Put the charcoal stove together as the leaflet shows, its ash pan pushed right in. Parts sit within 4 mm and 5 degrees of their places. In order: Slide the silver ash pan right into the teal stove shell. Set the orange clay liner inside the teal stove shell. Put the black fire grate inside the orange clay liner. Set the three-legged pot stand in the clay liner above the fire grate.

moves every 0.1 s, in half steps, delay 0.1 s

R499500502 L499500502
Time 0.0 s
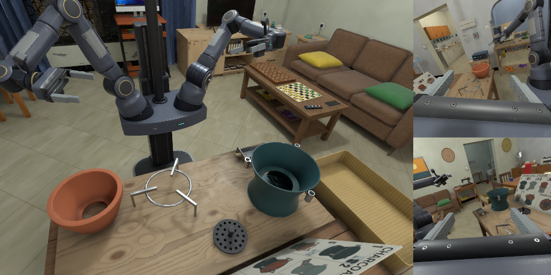C540 R406583407600507500499515401110e372542471 L534571473422507438444535575110e534565572

R499494502 L499494502
R499482502e500482500 L499482502e500484500
R500466500e498464499 L499466502e500464500
R500452500e500454500 L500452500e500452500
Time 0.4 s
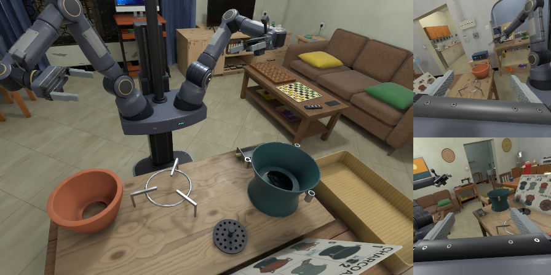C540 R406581407600507500499515401110e372541471 L534568473422507438444535575110e534564572

R499444502e502454504 L500442500e498452499
R499448502e502456504 L499448502e498456499
R497454501e500458500 L499454502e500456500
R497458501e499458497 L499460502e500458500
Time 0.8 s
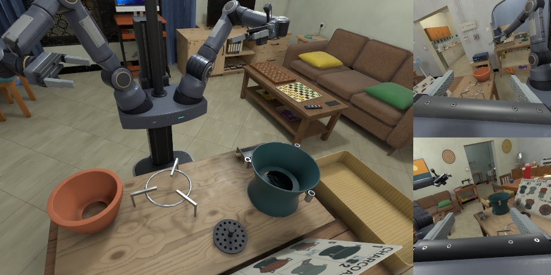C540 R406569407600507500499515401110e372529471 L534556473422507438444535575110e533552572

R500458500e501456498 L499458502e500458500
R502460501e500458500 L499458502e500458500
R499466502e497460498 L499464502e502460501
R497478501e496468495 L498478499e503470502
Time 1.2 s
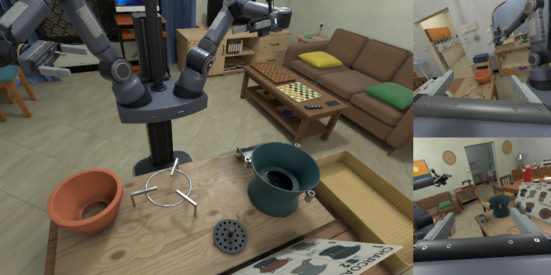C540 R406561407600507500499515401110e372522471 L534549473422507438444535575110e533545572

Le502488501
hold
hold
hold
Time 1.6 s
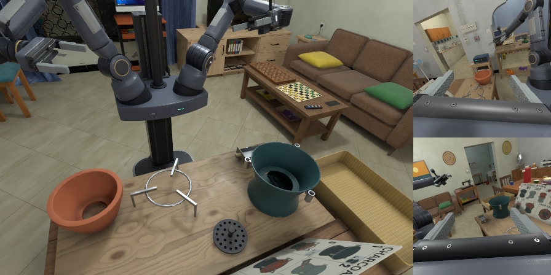C540 R406560406600507500499515401110e372518471 L534547473422507438444535575110e534542572

hold
B505502500
B517508500
L503500499 B531515500
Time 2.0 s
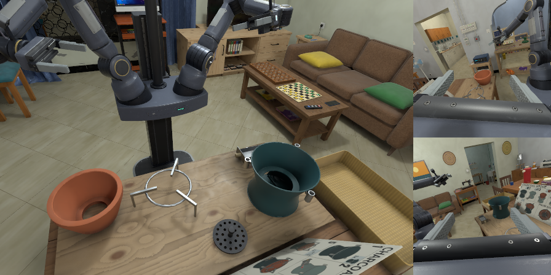C540 R407559405600507500499514401110e374518469 L535547472422507438444536575110e536542570

B541520500
B542520500
R503500499 B534516500
B519509500
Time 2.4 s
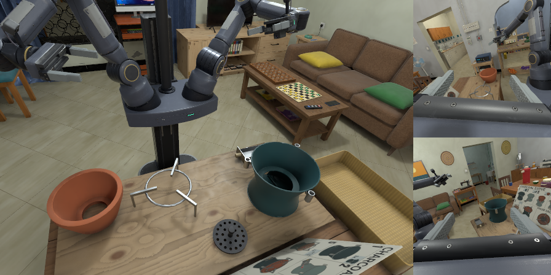C540 R423560392600507500499515401110e388518457 L551548459422507438444535575110e549542559

hold
hold
hold
hold
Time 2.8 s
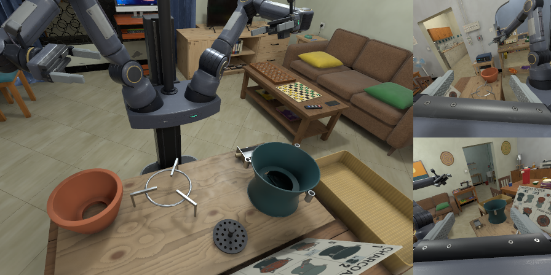C540 R422560393600507500499515401110e389518456 L550547459422507438444536575110e550542558

hold
hold
hold
R502502504500500500460
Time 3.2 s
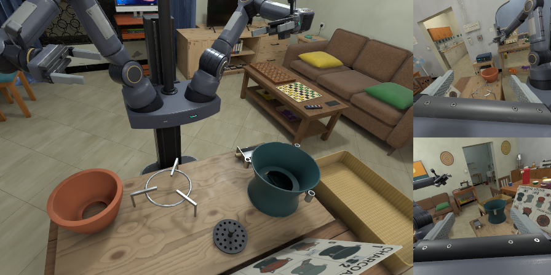C540 R423560392600507500499515401110e389518456 L551547459422507438444535575110e550542558

R520518506498498503460
R543536511498496506460
R566554516496494510500
R580566520495494511460
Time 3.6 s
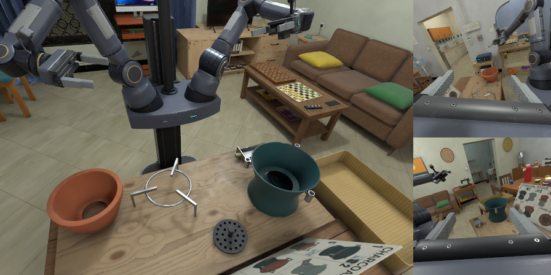C540 R431567394599511502501513401091e389518456 L551547459422507438444535575110e550542558

R585570523496494514460
R586574524495492516463
R585572523495492516500
R586572522496492514500
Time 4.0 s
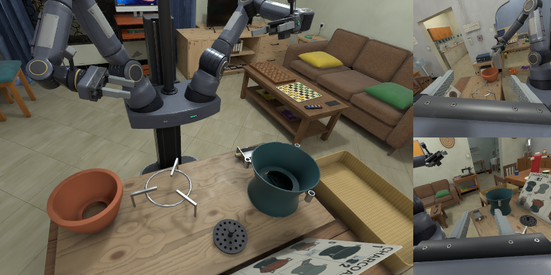C540 R449582398598521507505510401040e388519453 L551547459422507438444535575110e550542558

R584572520496494514500
R586574522493494515500
R583570522493494515500
R583570522495492516500
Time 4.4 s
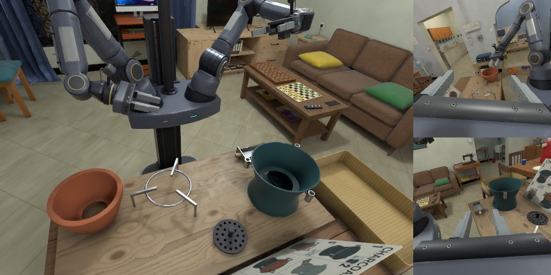C540 R467597403595530511509507401040e386523443 L551547459422507438444535575110e550542558

R586574522495492516500
R586574522495492516500
R586572522495492516500e518544409
R584572520494492517500
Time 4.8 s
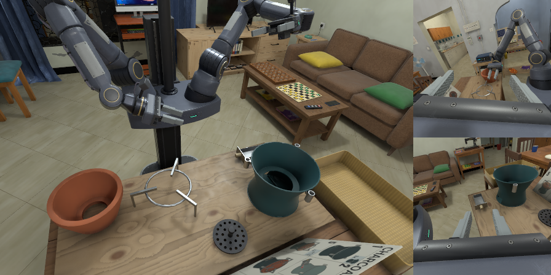C540 R486612407590541516516504401040e388531426 L551547458422507438444535575110e550542558

R584572518493490519500
R587572520492488521500
R586572517490488522500
R584570518491488525500
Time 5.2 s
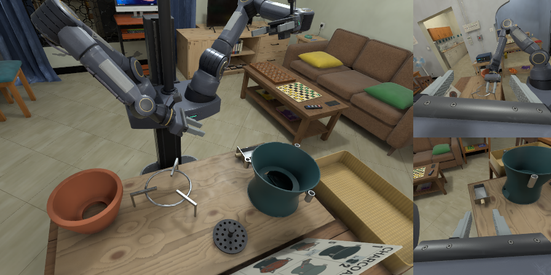C540 R503628411581554521523502403040e402540409 L551547458422507438444535575110e550542558

R585572519490488527500
R581570518489488524500
R578574519490488522500
R572572517493490519500
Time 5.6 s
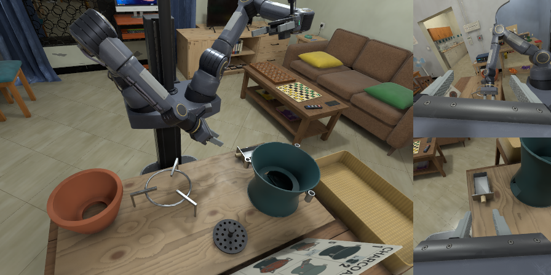C540 R521643415568569524533500405040e431543406 L551547458422507438444535575110e550542558

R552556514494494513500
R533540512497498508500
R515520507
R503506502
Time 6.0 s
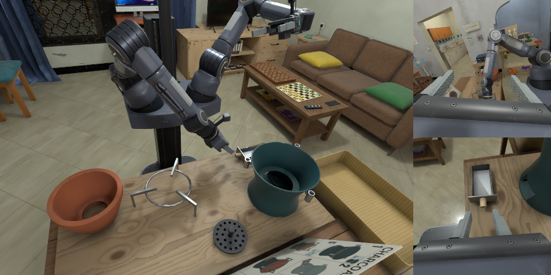C540 R530653417562574524535501406040e444547407 L551547459422507438444535575110e550542558

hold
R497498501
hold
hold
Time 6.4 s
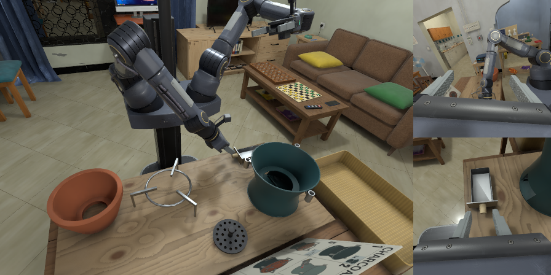C540 R530653417563574524535500406040e445548407 L551547459422507438444535575110e550542558

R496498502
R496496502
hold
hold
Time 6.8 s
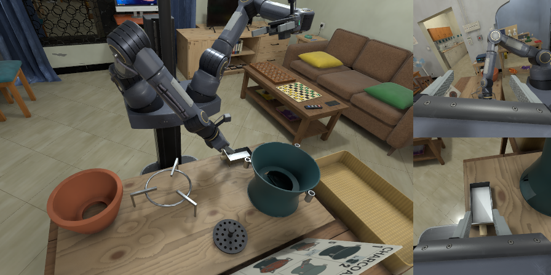C540 R530653417563574524535500406040e445547407 L551547459422507438444535575110e550542558

hold
R485512498
R471526493
R462538490498498499500
R464540489
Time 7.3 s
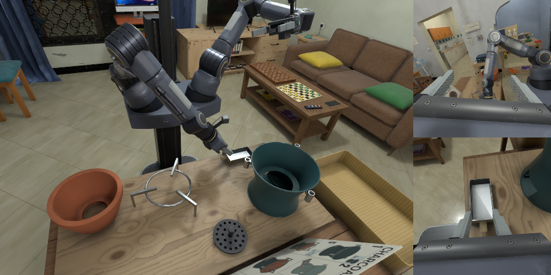C540 R526656416563574524535500406040e441551402 L551547459422507438444535575110e550542558

R474542496
R490540501
R502532504
R508524505
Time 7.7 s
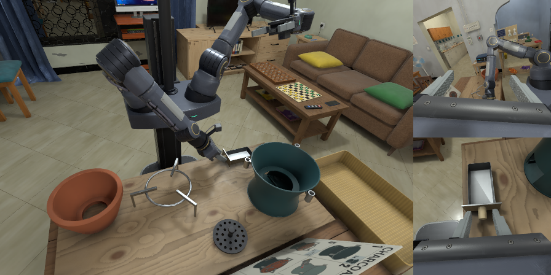C540 R523665415563574524536500407040e439560397 L551547458422507438444535575110e550542558

R507512504
hold
hold
hold
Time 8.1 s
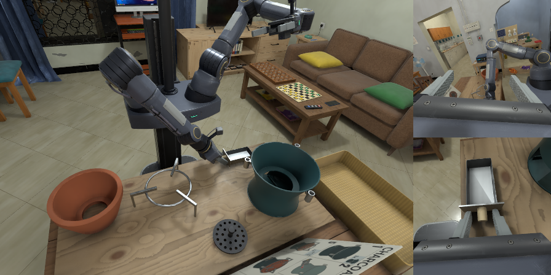C540 R524667416563574524536500407040e440562396 L551547459422507438444535575110e550542558

R497498501500500500460
hold
hold
hold
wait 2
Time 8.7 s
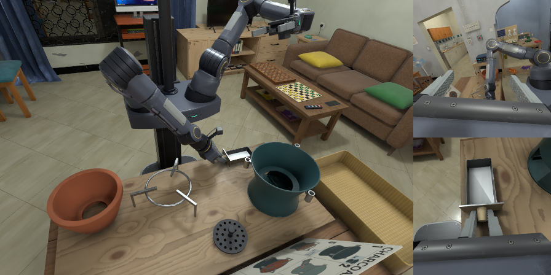C540 R524667416563574524536500407017e440562396 L551547458422507438444535575110e550542558

hold
hold
R500474500500508500500
R503448499500516500500
R506432502500524500500
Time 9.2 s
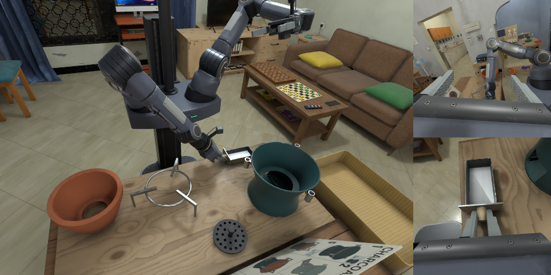C540 R524663416563575520531500405017e439557398 L551547458422507438444535575110e550542558

R508434505501532498500
R513444509501536498500
R515454507501536498500
R517460511500536500500
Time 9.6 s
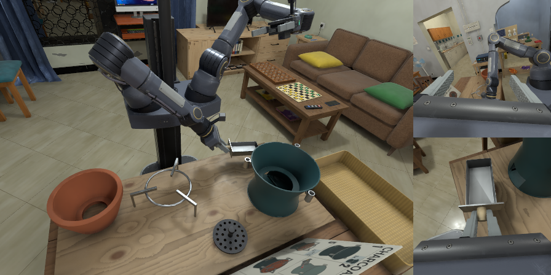C540 R527651417567575504507500400017e433554398 L551547458422507438444535575110e550542558

R516466515500536500500
R521470523498536499500
R522476526499536497500
R523484531499536497500
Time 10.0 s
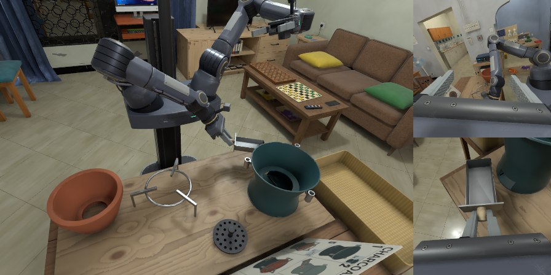C540 R532645421565575486480500402017e437557398 L551547459422507438444535575110e550542558

R522494536498536499500
R522504533500536500500
R519512529501536498500
R514520523499536497500
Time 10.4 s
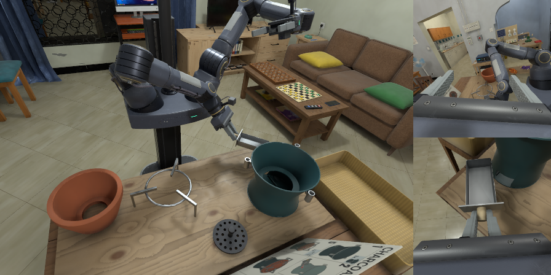C540 R537646427559575470455500411017e452561401 L551547459422507438444535575110e550542558

R511526519498536499500
R512530515498536499500
R511532509500536500500
R510536506500536500500
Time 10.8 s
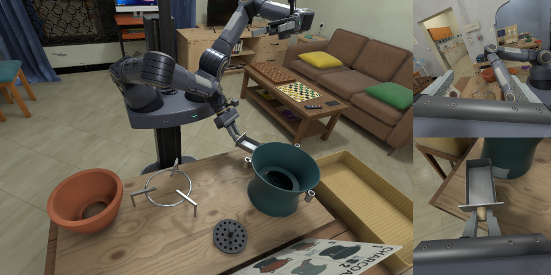C540 R540652431549574455433500426017e466567408 L551547459422507438444535575110e550542558

R508538503498536499500
R508540498498536499500
R508542491500532500500
R511538483500524500500e527544513
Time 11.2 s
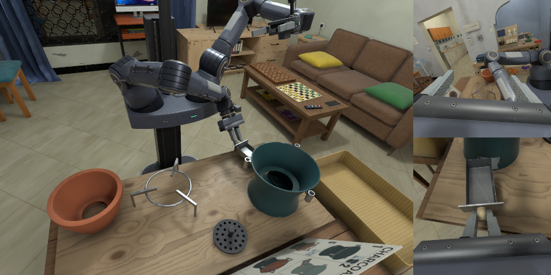C540 R542660430538574445417500444017e475574413 L551547459422507438444535575110e550542558

R509528482498516499500
R503514488
hold
hold
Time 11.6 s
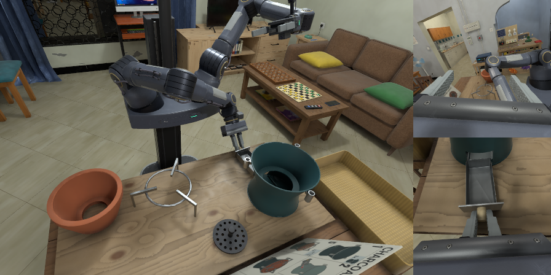C540 R544665427532574441412499452017e479580414 L551547458422507438444535575110e550542558

hold
R505498489
R510498478
R508498477498502499500
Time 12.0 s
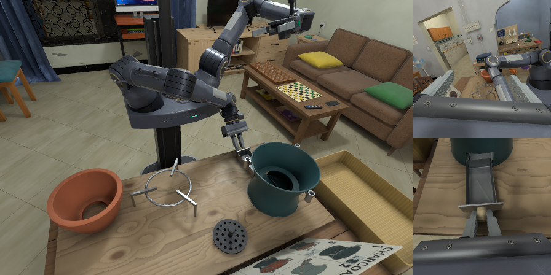C540 R545666425532574441412500452017e478580414 L551547459422507438444535575110e550542558

R505498482
R500498488
R496498491
R500498493
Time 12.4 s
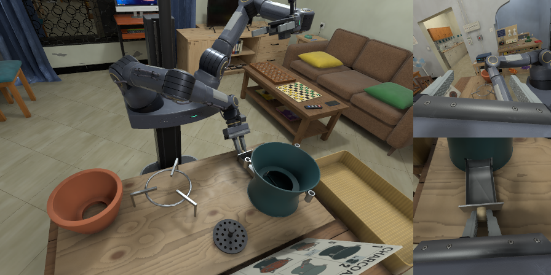C540 R546666422532574441412500453017e477580413 L551547458422507438444535575110e550542558

R503498495500502500500
R507498497500506500500
R507496497498506499500
R506496499498504499500
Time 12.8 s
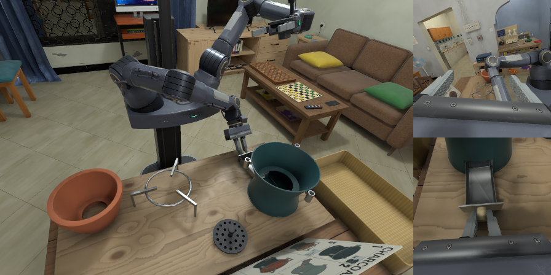C540 R547666421530574440411499455017e478581413 L551547459422507438444535575110e550542558

hold
R499498502
hold
R498498499
R510498485500504500500
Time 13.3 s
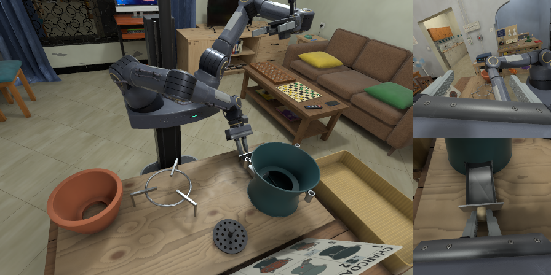C540 R548666420529574439410500456016e478581414 L551547458422507438444535575110e550542558

R522498466500508500500
R529498450501508498500
R529498440
R528500435
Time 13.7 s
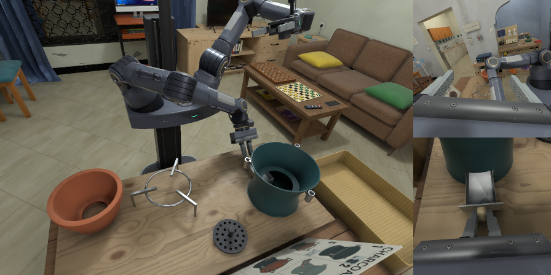C540 R553666411527575439408500460016e478583413 L551547458422507438444535575110e550542558

R524500437
R518500452
R512498467
R504498486
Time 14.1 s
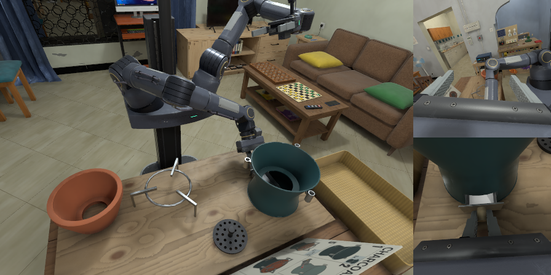C540 R558666400527574439408500460016e477586412 L551547458422507438444535575110e550542558

R500498496
hold
hold
R497498501500500500523
hold
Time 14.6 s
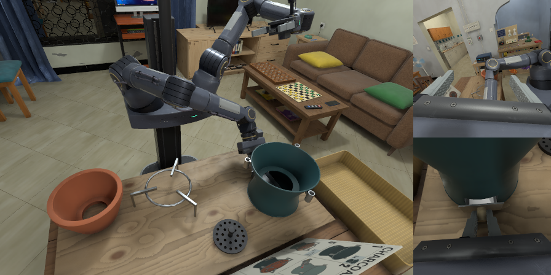C540 R558666400527574439408500460016e477586412 L551547459422507438444535575110e550542558

hold
hold
hold
hold
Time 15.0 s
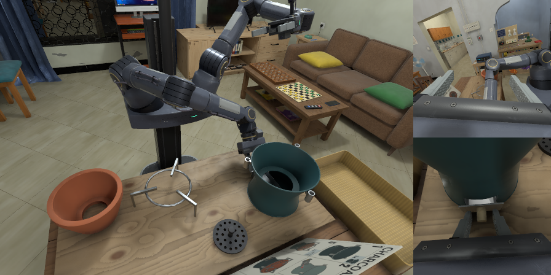C540 R558666400527574439408500460039e477586412 L551547458422507438444535575110e550542558

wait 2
R486478515 L475508487506496499460
R468456527500502500500 L450516471511490498460
R440440531498504499500 L421518459514486497460
R417438523500506500500 L406518454515486495500e465488511
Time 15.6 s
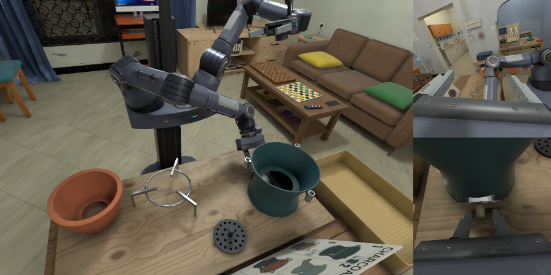C540 R554661403526574438408500461039e474579410 L545550454424511435441532574110e545539559

R401442510500508500500 L398518452517486496500e471492508
R395452497500508500500 L401514451514486497460e479492503
R388460486500510500500 L400514448514488497460e485486493
R386464477500510500500 L400516445513488499469
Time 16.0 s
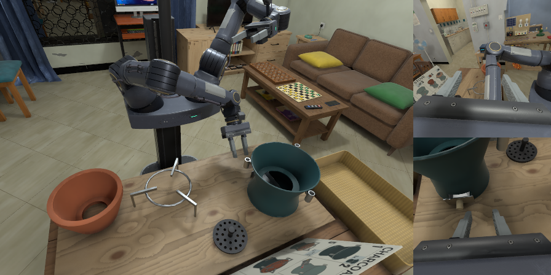C540 R534650405524574437406500465039e460567404 L525553444431520430434525571070e540536559

R387470473501510503500e417462471 L404518441513488499500
R385472472501510503500 L408520436511488498500
R389476470500512500500 L418526428511488498500
R387474466500512500500 L425532421511490498500
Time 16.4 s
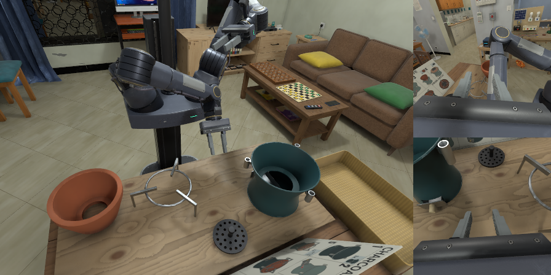C540 R511644399519574436404500472039e442558399 L506558431438527427429520568040e540530549

R386476463500512500500 L436538414511490498500
R391476463500514500500e399464502 L451540409508490498500
R391474463500514500500e397466513 L463546405508492498500
R391474463499514502500e395460523 L471552403508492498500
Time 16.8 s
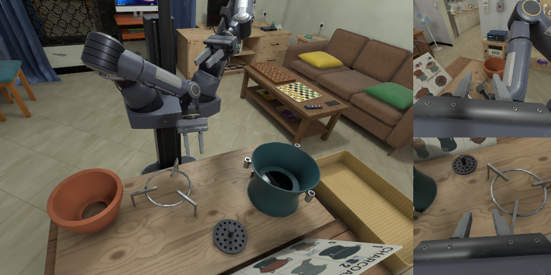C540 R488639391513574434402501481039e421550399 L494566412443534425425516564040e537519526

R389472462499516502500e396456536 L479556403508492498500
R390472461500516500500e399454547 L480558404508490498500
R390470461500518500500e402452561 L479560406508490498500
R391472463500518500500e412452572 L474564410508490498500
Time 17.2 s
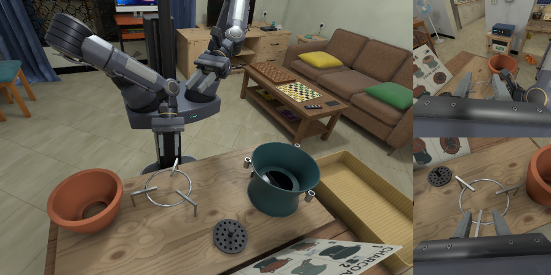C540 R465633383506574433400500491039e399540409 L489579392448540425421512561040e529515501

R393472467500518500500e425454580 L467564417511488498500
R391472466500518500500 L458566421514486497500
R389474470500518500500 L444564428514486497500
R389478474499518502500 L435564438514486497500e430526417
